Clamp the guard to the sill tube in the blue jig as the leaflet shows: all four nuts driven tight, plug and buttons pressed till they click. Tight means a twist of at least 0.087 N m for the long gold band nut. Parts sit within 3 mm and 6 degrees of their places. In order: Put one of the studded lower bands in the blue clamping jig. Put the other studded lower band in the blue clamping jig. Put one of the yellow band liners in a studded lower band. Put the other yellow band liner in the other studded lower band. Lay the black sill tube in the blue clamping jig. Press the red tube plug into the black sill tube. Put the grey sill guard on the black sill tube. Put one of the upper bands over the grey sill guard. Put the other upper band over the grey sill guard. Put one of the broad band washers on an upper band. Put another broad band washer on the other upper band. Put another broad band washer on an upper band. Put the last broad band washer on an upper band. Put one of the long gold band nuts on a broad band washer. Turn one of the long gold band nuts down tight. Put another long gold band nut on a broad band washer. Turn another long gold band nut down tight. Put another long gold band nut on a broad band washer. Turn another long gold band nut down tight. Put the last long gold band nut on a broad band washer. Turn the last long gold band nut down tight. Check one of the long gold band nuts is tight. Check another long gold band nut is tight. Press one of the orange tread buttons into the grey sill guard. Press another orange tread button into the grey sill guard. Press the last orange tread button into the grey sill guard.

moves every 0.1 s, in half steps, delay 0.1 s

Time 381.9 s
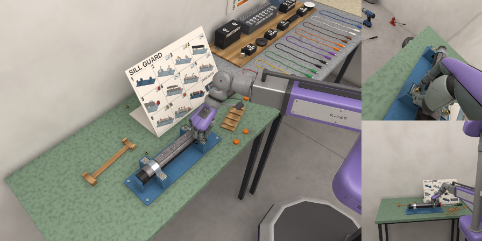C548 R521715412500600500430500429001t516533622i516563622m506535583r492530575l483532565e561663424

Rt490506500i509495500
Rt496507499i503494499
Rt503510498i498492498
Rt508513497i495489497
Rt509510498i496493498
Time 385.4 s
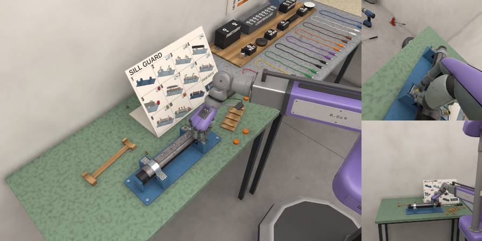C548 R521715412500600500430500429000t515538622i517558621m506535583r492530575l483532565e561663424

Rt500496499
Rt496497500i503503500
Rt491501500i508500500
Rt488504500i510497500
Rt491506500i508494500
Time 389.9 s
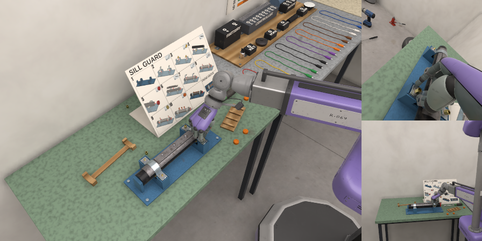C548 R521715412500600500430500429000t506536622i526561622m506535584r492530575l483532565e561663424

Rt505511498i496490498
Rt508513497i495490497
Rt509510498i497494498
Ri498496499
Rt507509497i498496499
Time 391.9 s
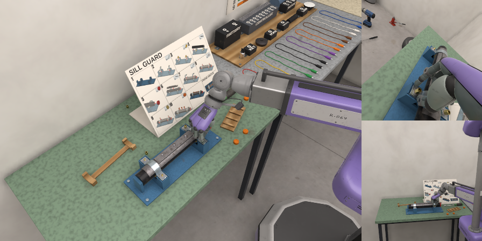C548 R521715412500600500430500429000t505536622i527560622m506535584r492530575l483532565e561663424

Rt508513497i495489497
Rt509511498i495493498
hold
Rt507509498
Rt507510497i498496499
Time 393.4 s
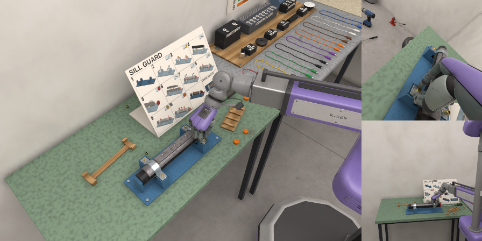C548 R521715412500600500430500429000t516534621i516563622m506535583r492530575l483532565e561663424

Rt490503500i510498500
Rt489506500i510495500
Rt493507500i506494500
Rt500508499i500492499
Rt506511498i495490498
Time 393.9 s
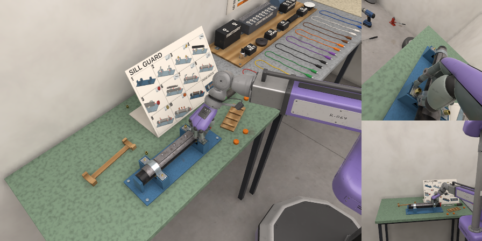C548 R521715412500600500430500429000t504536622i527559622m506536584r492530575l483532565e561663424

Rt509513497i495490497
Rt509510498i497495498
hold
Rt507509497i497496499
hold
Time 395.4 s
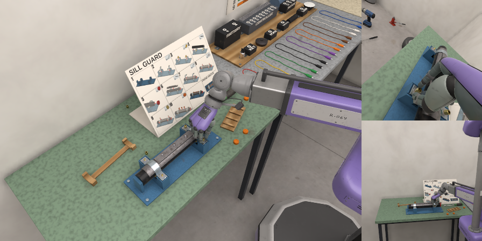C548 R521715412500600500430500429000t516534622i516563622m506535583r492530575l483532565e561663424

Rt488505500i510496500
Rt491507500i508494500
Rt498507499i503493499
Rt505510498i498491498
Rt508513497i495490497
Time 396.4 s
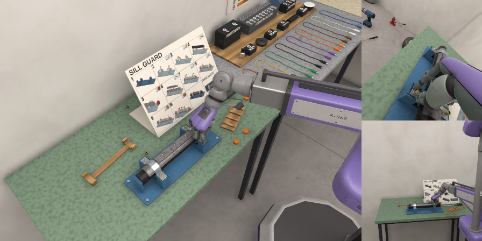C548 R521715412500600500430500429000t511538623i522555621m506536584r492530575l483532565e561663424

Rt507510496
Ri497493498
Rt505511495
hold
Rt499499499i498502500
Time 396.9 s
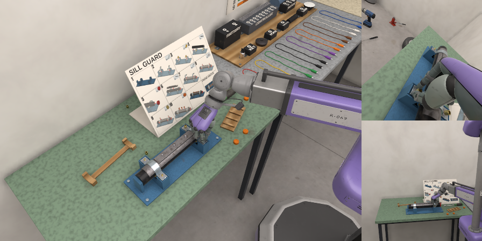C548 R521715412500600500430500429000t517538622i517558621m506535583r492530575l483532565e561663424

Rt498496500i498506501
Rt498495500i498507501
Rt496496500i501504500
Rt492499500i506501500
Rt489503500i510497500
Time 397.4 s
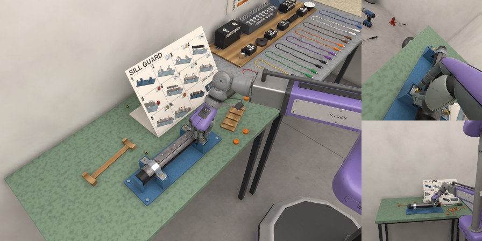C548 R521715412500600500430500429001t515533622i516564622m506535583r492530575l483532565e561663424

Rt489506500i510495500
Rt495507499i505494499
Rt502509499i499492498
Rt507513497i495490497
Rt508513497i495490497
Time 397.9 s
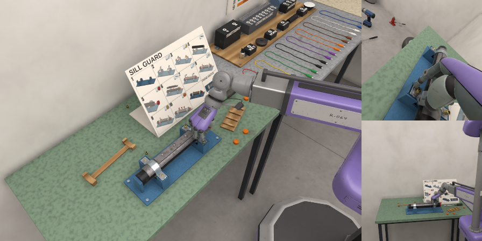C548 R521715412500600500430500429000t506537623i525556621m506536584r492530575l483532565e561663424

Rt508510498i497495499
hold
Rt507509497i498495499
Rt507510496i497495498
Rt507510496
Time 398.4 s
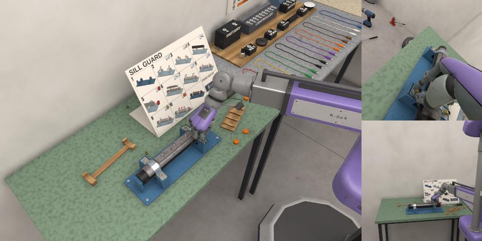C548 R521715412500600500430500429000t510538623i522555621m506536584r492530575l483532565e561663424

Rt508510496i497494498
Rt507510496
Rt507511495
hold
Rt503507497i500495499
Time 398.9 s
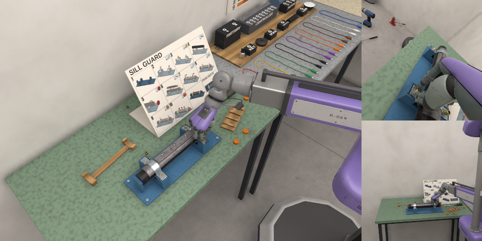C548 R521715412500600500430500429000t514538622i518558622m506535583r492530575l483532565e561663424

Rt502499499i498503500
Rt502495500i498507501
hold
Rt500497500i499504500
Ri500501499
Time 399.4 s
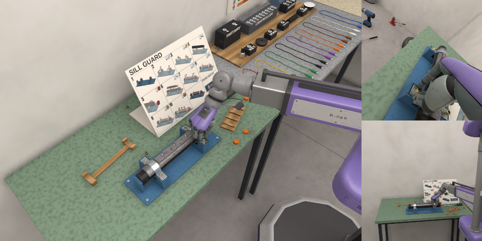C548 R521715412500600500430500429001t516533622i516564622m506535583r492530575l483532565e561663424

hold
Ri500500501
Rt500499500i500498500m500501502r500501501l500500502
Ri500500501m500501503r500502503l499500505
Rt499499500i500499500
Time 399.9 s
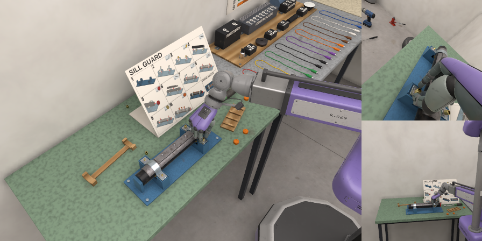C548 R521715412500600500430500429001t516533622i516563622m506535584r492530576l483532566e561663424

Ri500501500l500500504
R502498502
R505500503500502500500
hold
hold
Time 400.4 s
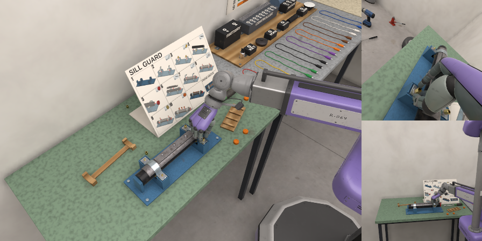C548 R521715412500600500429500429002t515532622i516563622m506536586r492532579l482532570e561663424

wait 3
Rt500503500i499504501
Rt500504500i499503500
Rt500504500i499501500
Rt500504500i500498500
Rt500503500i500501500
Rt500503500i500499500
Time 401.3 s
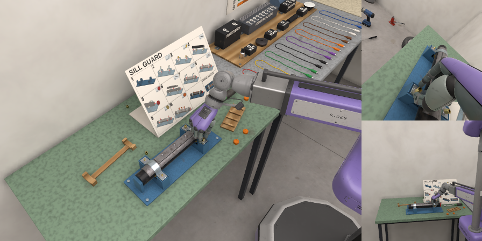C548 R521715413500600500429500429000t515536622i515565622m506536586r492532579l482532570e561663424

Rt500503500i500498500
Rt500504500i500499500
Rt500499500i500499500
Rt500498500i500497500
Ri501495499
hold
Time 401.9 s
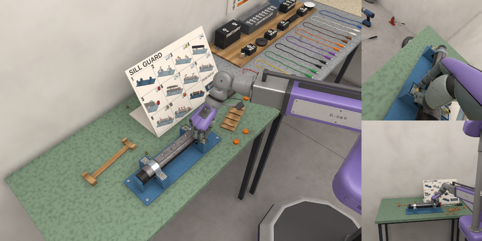C548 R522715413500600500429500429000t515537622i516563622m506536586r492532579l482532570e561663424

Ri500496499
Rt501504499i500499500r500499499
Rt501508497i501494499m501499497r500499496l501500497
Rt501509496i501493498m501498496l501499496
Rt501509497i501492498m500498496r500499496l502499496
Ri501491498m500498496r500499496l501499496
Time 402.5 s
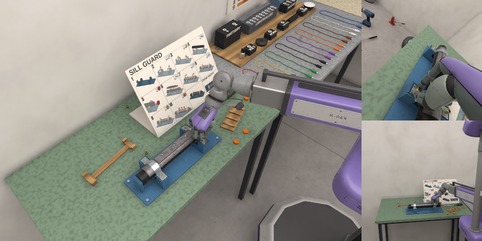C548 R521715413500600500429500429000t515539621i516560622m507535585r492531576l483532568e561663424

Rm500498496r500499496l501499496
Rm500498496r500499496l501499496
Ri501492498m500499496r500499496l501500496
Rt501509497m500499496r500499496l501500497
Rm501499496r500499496l500500498
Rm501499496r500499496l500500498
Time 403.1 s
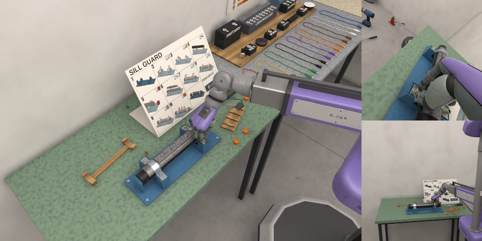C548 R521715412500600500429500429000t515539622i516559622m506533579r492529569l484530560e561663424

Rm500499496r500499496
Rm500499496r500500496l500501498
Rm500499496
hold
Rm500500497r499500497
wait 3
Rt501505498i501495499m500500502r500500502l500500501
Rt500496500i500504501m500501504r500500503l500500503
Rt499495500i501504501m500501505r500501504l500500504
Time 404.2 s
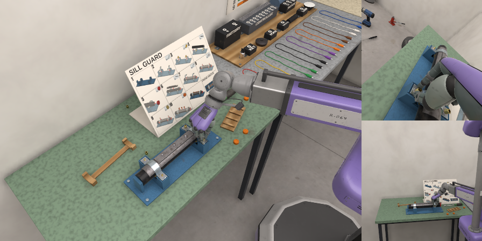C548 R521715413500600500429500429000t515539622i516560622m507532572r492528565l483531557e561663424

Rt495497500i504503501m500501504r500501504l500500504
Rt492501500i508499500m500501503r500501503
Rt490504500i509496500m500501503r500500503l500501502
Rt493506500i506495499l500501502
Rt499507500i501494499m500500502r500500502
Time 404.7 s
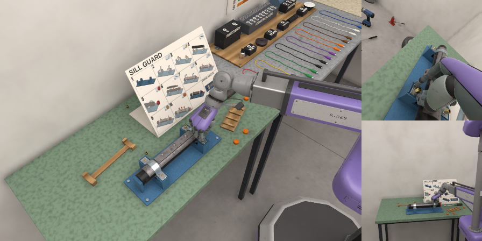C548 R522715413500600500429500429000t506537622i525560622m507534578r492529571l482531561e561663424

Rt505510499i497491498m500500502l500500502
Rt508513497i495490497r500501502
Rt509510498i496494498m500499502
Rt507509497
Rt507509497
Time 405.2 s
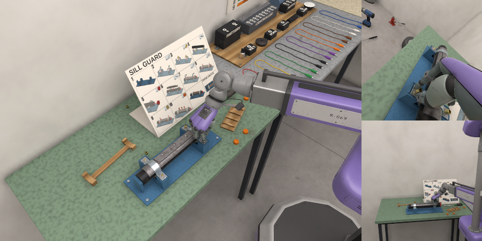C548 R522715412500600500429500429000t510538623i522554621m507535579r492530573l482531564e561663424

Rt506510496i498495498m499499502l500500501
hold
Rt506510496i497494498r500500501
Rt505510495m500500502
Rt504511495i497492497
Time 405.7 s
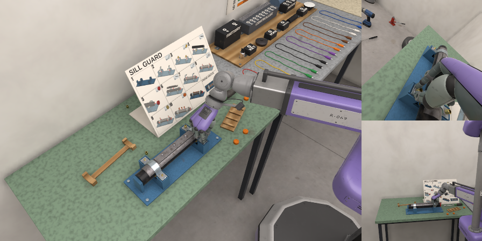C548 R522715412500600500429500429000t515539623i520557622m506535580r492530574l482531564e562663424

Rt503510495
Rt499499499i498502500
R499496504500500502500t498495500i499505501
Rt497494500i499505501
Rt495496500i502503501
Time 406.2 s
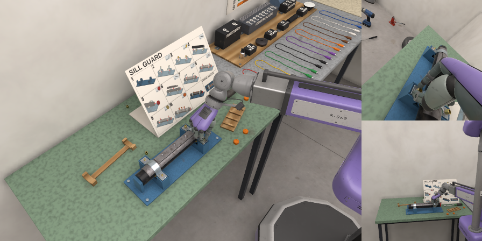C548 R522715412500600500429500429000t518537622i516562622m506535581r492530574l482531564e562663424

Rt492500500i507500501
Rt490504500i510497500
Rt490506500i509495499
Rt496507500i504494499
Rt502509499i498492498
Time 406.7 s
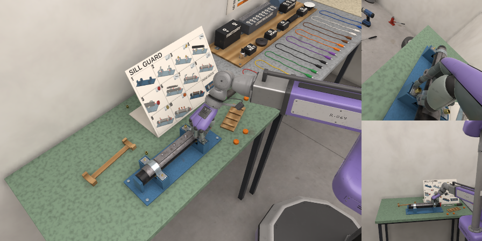C548 R521715412500600500429500429000t506537622i526560622m506535582r492530574l482531564e561663424

Rt507512497i495490497
Rt509511498
Ri497494498
Rt507509497
Ri497494498
Rt507510496
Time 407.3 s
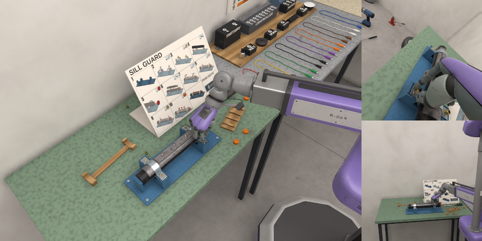C548 R521715412500600500429500429000t510539623i523556621m506536582r492530574l482531564e562663424

Rt507510496i497493498
Rt507511495i497492497
Rt507511495
hold
R502498502t503501499i499501500
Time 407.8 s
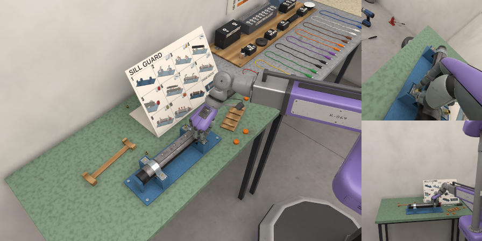C548 R521715412500600500429500429000t513538622i517558621m506535581r492530574l482531564e562663424

Rt502498500i499503501
Rt502496500i499505501
Rt500497500i500503501
Rt495498500i504501501
Rt491502499i509498500
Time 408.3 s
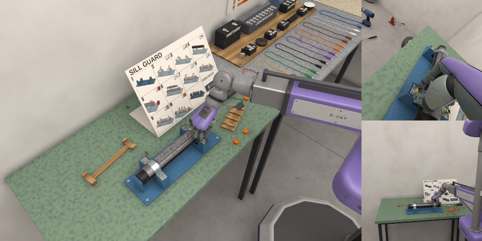C548 R521715413500600500429500429000t516535622i516563622m506535581r492530574l482531564e562663424

Rt489505500i510495500
Rt493506500i506494499
Rt500508499i501493498
Rt506512498i496491498
Rt508514497i495490497
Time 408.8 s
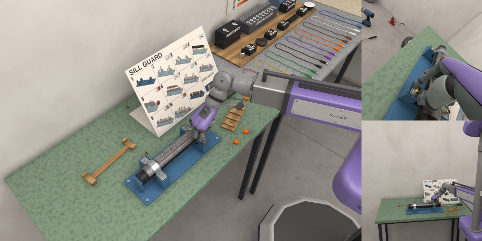C548 R521715413500600500429500429000t505537623i526557622m506536582r492530574l482531564e562663424

Rt508510498i496495498
Rt508509497
hold
Rt507510496i498495498
Rt506511496i497495498
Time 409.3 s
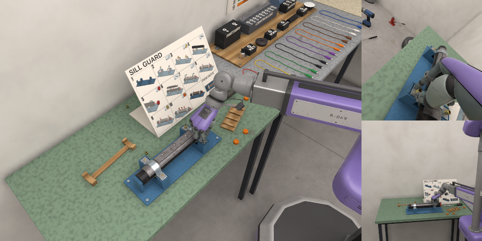C548 R522715412500600500429500429000t512538623i522555621m506536582r492530574l482531564e562663424

Ri497494498
Rt505511495
Rt505511495i499492498
hold
Rt500499499i498503500
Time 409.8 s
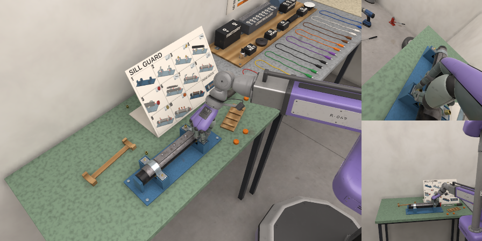C548 R522715412500600500429500429000t516539622i518557621m506535581r492530574l482531564e562663424

Rt499496500i498506501
Rt498495500i498506501
Rt495497500i502503501
Rt492500499i507500500
Rt489504500i509496500
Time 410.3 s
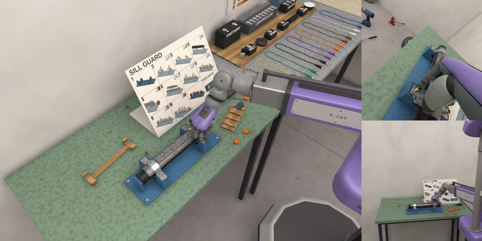C548 R521715413500600500429500429000t515534622i517563622m506535581r492530574l482531564e561663424

Rt491506500i508495499
Rt497507500i503494499
Rt504510498i498492498
Rt508513497i495490497
Rt509511498i496493498
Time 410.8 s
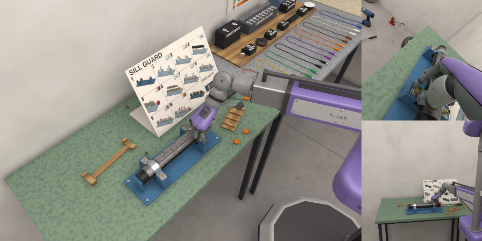C548 R521715412500600500429500429000t507538623i525555621m506536582r492530574l482531564e561663424

Rt507509498i497495498
Rt507509497
Ri498495498
Rt507510496i497494498
Rt508510496
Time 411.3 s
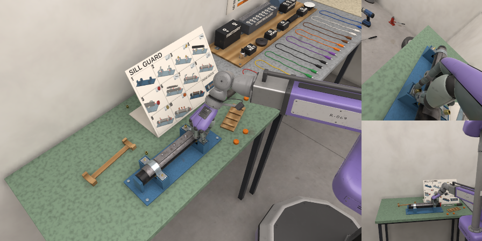C548 R521715412500600500429500429000t510539623i522555621m506536582r492530574l482531564e562663424

Rt508511496i497493498
Rt509511496
hold
Rt505511496
Rt504505497i499497499
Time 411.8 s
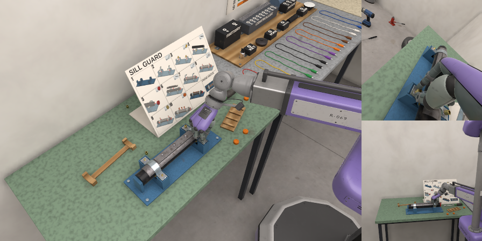C548 R521715412500600500429500429000t512538623i518557621m506535581r492530574l482531564e562663424

Rt504498499i499504501
Rt504496499i499506501
Ri499505501
Rt500498500
Ri500501500
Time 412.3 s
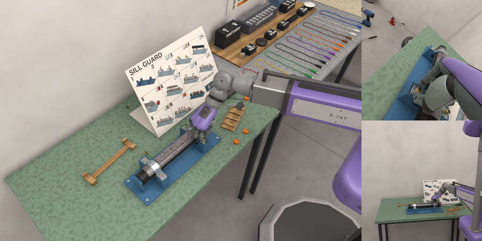C548 R521715413500600500429500429000t516535621i516563622m506535581r492530574l482531564e562663425

hold
hold
Rt500499500i500499500m500501504r500501502l500500503
Rm500502505r499501504l500501506
Rt499498500
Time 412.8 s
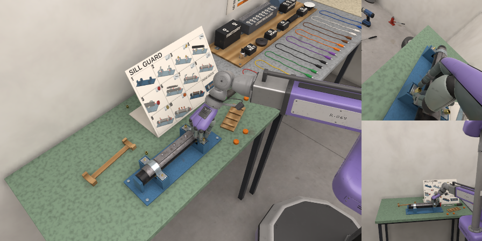C548 R521715413500600500429500429000t516534622i516563622m506535583r492530575l482531566e562663424

R502498500500490500500l500501502
R502500502498480500500m500500501l500501502
R500500502498470500500
R500500502500470500500
R502498502500478500500l500500501
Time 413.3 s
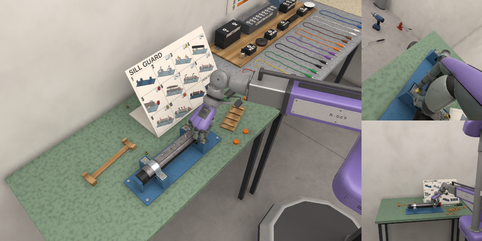C548 R521715413500600499440499420002t515532622i516563622m506537587r491531579l482533570e559664426

hold
hold
R502498500
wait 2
Ri500499500
Rt500504500i500496499
Ri500495499
Rt500504500
